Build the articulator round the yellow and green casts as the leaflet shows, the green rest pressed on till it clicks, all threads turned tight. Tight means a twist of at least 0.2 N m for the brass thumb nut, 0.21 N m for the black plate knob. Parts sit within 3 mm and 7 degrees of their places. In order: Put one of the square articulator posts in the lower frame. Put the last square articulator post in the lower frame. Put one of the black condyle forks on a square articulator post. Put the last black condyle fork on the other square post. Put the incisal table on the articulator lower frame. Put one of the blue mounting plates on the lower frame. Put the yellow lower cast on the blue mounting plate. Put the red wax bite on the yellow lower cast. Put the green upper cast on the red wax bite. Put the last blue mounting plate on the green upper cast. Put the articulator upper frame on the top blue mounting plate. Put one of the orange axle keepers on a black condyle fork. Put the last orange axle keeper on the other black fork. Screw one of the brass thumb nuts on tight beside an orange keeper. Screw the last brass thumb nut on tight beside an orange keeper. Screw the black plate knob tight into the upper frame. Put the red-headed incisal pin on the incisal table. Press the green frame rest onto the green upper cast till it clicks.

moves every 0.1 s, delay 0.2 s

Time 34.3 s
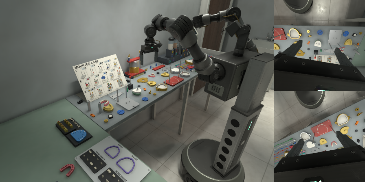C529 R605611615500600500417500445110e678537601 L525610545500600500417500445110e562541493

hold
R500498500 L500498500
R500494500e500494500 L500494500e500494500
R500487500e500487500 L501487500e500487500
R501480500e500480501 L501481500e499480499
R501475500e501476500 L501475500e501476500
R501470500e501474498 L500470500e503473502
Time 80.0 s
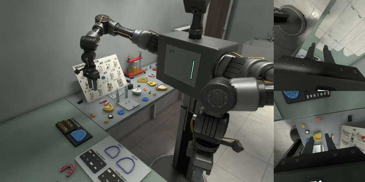C529 R431640503500600499434500575038e448549557 L553629341500600500464500407028e609542326

R479517520501550500500
R479518519500550500500e500512505
R479518520500550500500e500511504
R479517519500549501500e500511504
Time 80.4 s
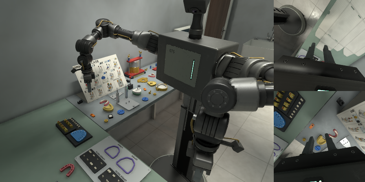C529 R423647510500600500493500600038e448555560 L553629341500600500464500407028e609542326

R479517519500550500500e500513505
R480517519500549500500e499514502
R480518519500549500500e499514502
R479518519500549501500e499518502
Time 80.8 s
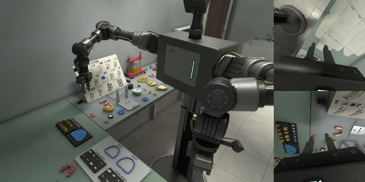C529 R415653517500600500555500583038e448559562 L553629341500600500464500407028e609542326

R479517519500549501500
R479517519500549500500
R479517519500549500500
R479518519500549500500
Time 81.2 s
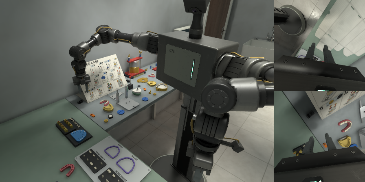C529 R406661525500600500597500526038e448565562 L553629341500600500464500407028e609542326

R480519519500550500500
R481520517500550500500
R483522515500547501500
R486525513500536501500
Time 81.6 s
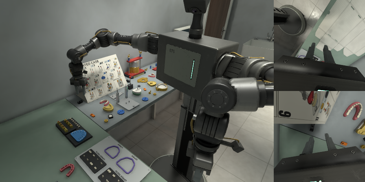C529 R399667531501600500595499469038e446571560 L553629341500600500464500407028e609542326

R489528511500524500500
R493526506500512500500
R496521503
R499512500
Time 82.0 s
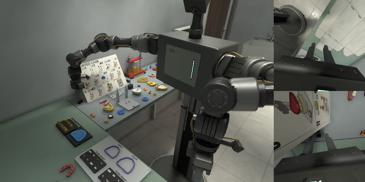C529 R395677536501600500578499437038e445579556 L553629341500600500464500407028e609542326

R500505501
hold
hold
hold
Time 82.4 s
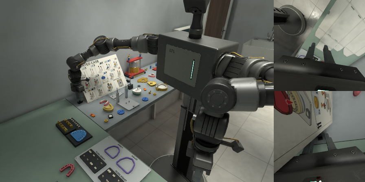C529 R394681536500600500577500437038e445581555 L553629341500600500464500407028e609542326

hold
R500493498e499492500
R500487497501498500500
R500486496505492497500
R501489497509484494520
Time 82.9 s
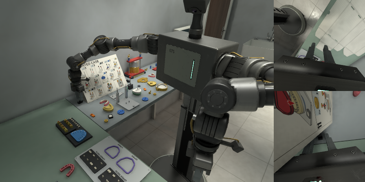C529 R394678535500600501578500438038e444578555 L553629341500600500464500407028e609542326

R501492496513478492500
R500493496515475492500
R500495497517474493500
R499497498517474494500
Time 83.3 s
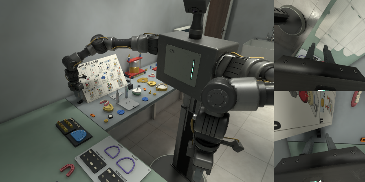C529 R395675534507599515591500459053e441577542 L553629341500600500464500407028e609542326

R499503497515479496500
R499509496511485498500
R499514497506492499500
R500514498
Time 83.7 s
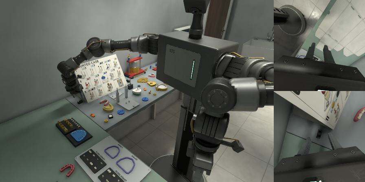C529 R394676533505593537599500487058e439579527 L553629341500600500464500407028e609542326

R500510499
hold
R500501500
hold
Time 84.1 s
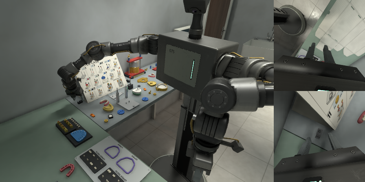C529 R394680532504593538599500489058e439582524 L553629341500600500464500407028e609542326

hold
hold
R500494502499501500500
R500489504497504501480
R501489504492512502500
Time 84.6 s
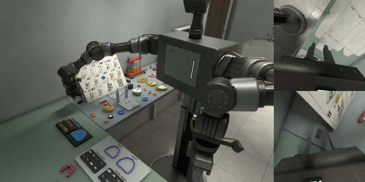C529 R394680532504593538599500489058e439582525 L553629341500600500464500407028e609542326

R502494503487520503500
R502499503483526505500
R501502503482528507500
R500503504482528509500
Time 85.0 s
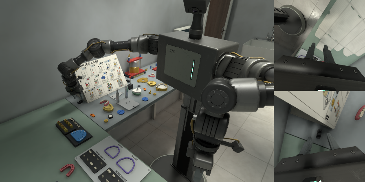C529 R394676533507596526596501471038e440579536 L553629341500600500464500407028e609542326

R499503503484525509500
R499507503490517506500
R499511503495509503500
R500510502
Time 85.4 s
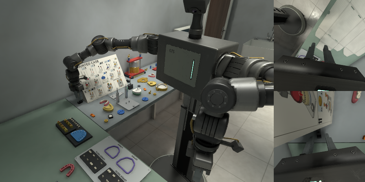C529 R394678535501600502580500440038e444579554 L553629342500600500464500407028e609542326

hold
R500501500
hold
hold
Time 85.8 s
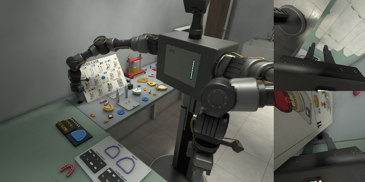C529 R394680535500600500577500437038e445581554 L553629341500600500464500407028e609542326

hold
hold
R499504499500499500500
R498508498500498500500
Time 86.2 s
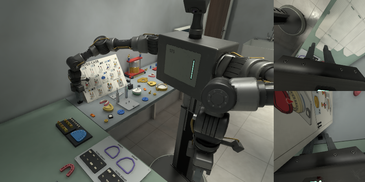C529 R394680536500600500577500437038e445581554 L553629341500600500464500407028e609542326

R499513498
R499515498
R500515500
R500513500
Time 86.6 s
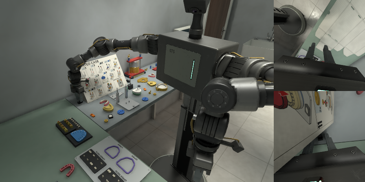C529 R394684535500600500579500438038e444584552 L553629341500600500464500407028e609542326

hold
R500503500
hold
R500500500500500500462
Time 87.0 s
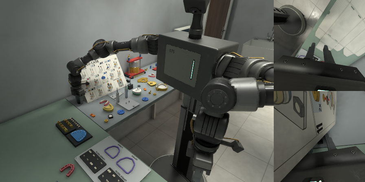C529 R394688535500600500578500438038e444586550 L553629341500600500464500407028e609542326

hold
hold
hold
hold
hold
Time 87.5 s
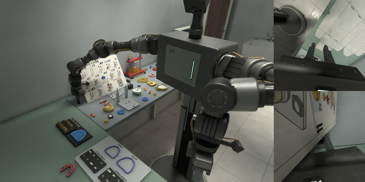C529 R394688535500600500578500438017e444586550 L553629341500600500464500407028e609542326

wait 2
R500491500
R500481500
R500466500
R502455501
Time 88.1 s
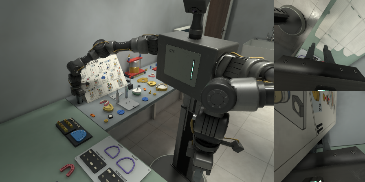C529 R393687535500600500579500438017e444584552 L553629341500600500464500407028e609542326

R505446500
R512446499
R530453497
R548463496
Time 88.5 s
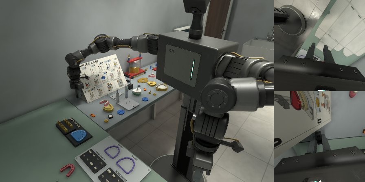C529 R394669535499600500578500438017e446574559 L553629341500600500464500407028e609542326

R558475495
R556487495
R543499496
R526508497
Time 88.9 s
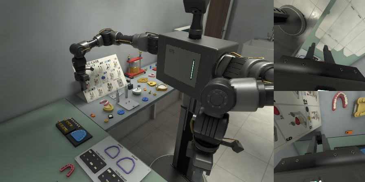C529 R412656533499600500579501438017e454570574 L553629341500600500464500407028e609542326

R512510498
hold
hold
hold
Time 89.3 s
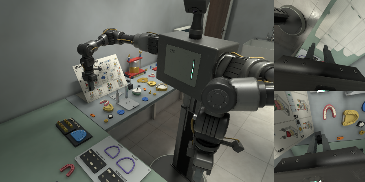C529 R421658532500600500579500438017e456571577 L553629341500600500464500407028e609542326

B499500500
B492500500
B478500500
B462500500
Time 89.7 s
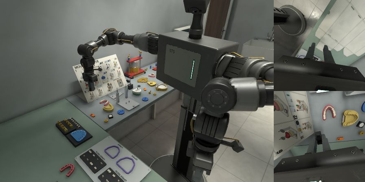C529 R421658533500600500578500438017e457571578 L553629342500600500464500407028e610542327

R505497503499500501500 B449500500
B442500500
B441500500
B445500500
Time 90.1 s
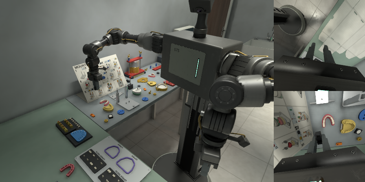C529 R434658542500600500578500438017e473571589 L566629351501600500464500407028e625542338

B454500500
B468500500
B485500500
B496500494
